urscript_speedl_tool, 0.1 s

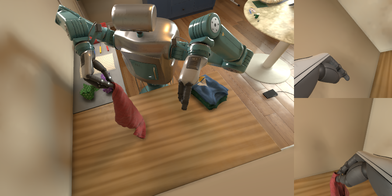R -187 397 334, 60 77 -22, -34 0 -94, 0, tips 15 38 125, 21 50 126, 4 45 124. L 69 395 244, -13 93 -36, 31 38 87, 0, tips 10 -64 115, 20 -42 122, 4 -78 125. Base. Camera 818, -10 83 55, 99 12 0

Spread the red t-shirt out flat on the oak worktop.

speedl(in_tool([0.000, 0.000, 0.000, 0.00, 0.00, 0.00]), a=5) # right
rq_move(255) # right
set_thumb([0.000, 0.000, 0.000]) # right
set_index([0.000, 0.000, 0.000]) # right
set_middle([0.000, 0.000, 0.000]) # right
speedl(in_tool([0.000, 0.000, 0.000, 0.00, 0.00, 0.00]), a=5) # left
rq_move(255) # left
set_thumb([0.000, 0.000, 0.000]) # left
set_index([0.000, 0.000, 0.000]) # left
set_middle([0.000, 0.000, 0.000]) # left
set_base([0.000, 0.000, 0.00])
